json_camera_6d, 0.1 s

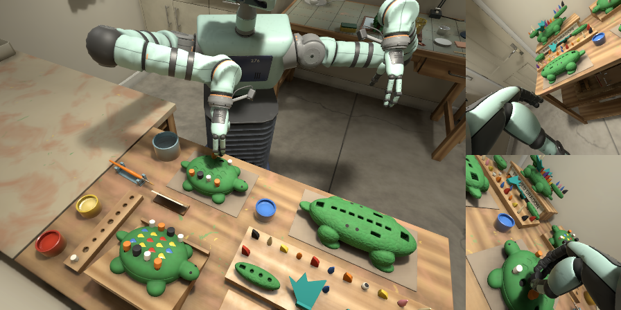R -32 -17 722, -3 72 70, -17 68 -71, 10, tips 12 27 104, 20 49 106, 5 50 105. L 419 -177 740, -2 67 75, -7 -74 66, 81, tips 13 10 103, 18 -89 104, 3 -90 105. Base. Camera 632, 2 -67 -74
{"right": {"position": [-0.032, -0.017, 0.722], "rotation": [0.984, 0.140, -0.107, -0.174, 0.682, -0.710], "gripper": 0.010, "thumb": [0.012, 0.027, 0.104], "index": [0.020, 0.049, 0.106], "middle": [0.005, 0.050, 0.105]}, "left": {"position": [0.419, -0.177, 0.740], "rotation": [-0.997, 0.044, -0.060, -0.073, -0.744, 0.664], "gripper": 0.081, "thumb": [0.013, 0.010, 0.103], "index": [0.018, -0.089, 0.104], "middle": [0.003, -0.090, 0.105]}, "base": [0.000, 0.000, 0.000]}

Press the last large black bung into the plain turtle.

{"right": {"position": [-0.030, -0.010, 0.725], "rotation": [0.984, 0.155, -0.090, -0.174, 0.709, -0.683], "gripper": 0.000, "thumb": [0.014, 0.042, 0.099], "index": [0.018, 0.041, 0.103], "middle": [0.005, 0.043, 0.102]}, "left": {"position": [0.419, -0.177, 0.740], "rotation": [-0.997, 0.044, -0.060, -0.073, -0.745, 0.663], "gripper": 0.081, "thumb": [0.013, 0.010, 0.103], "index": [0.018, -0.089, 0.104], "middle": [0.003, -0.090, 0.105]}, "base": [0.000, 0.000, 0.000]}
